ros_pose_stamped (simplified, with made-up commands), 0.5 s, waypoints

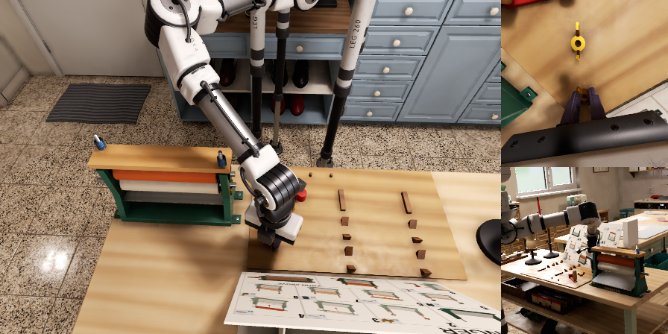R 742 130 23, 0 0 -100, 7 100 0, 18. Base. Camera 1031 214 707, -55 -25 -80, -38 92 -2
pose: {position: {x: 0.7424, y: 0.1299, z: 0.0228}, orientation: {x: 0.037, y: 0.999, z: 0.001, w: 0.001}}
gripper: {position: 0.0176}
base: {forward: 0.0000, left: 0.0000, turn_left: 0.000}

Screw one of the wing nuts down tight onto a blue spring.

pose: {position: {x: 0.7507, y: 0.1149, z: 0.0860}, orientation: {x: 0.044, y: 0.999, z: -0.001, w: 0.001}}
gripper: {position: 0.0097}
base: {forward: -0.0001, left: 0.0002, turn_left: 0.000}
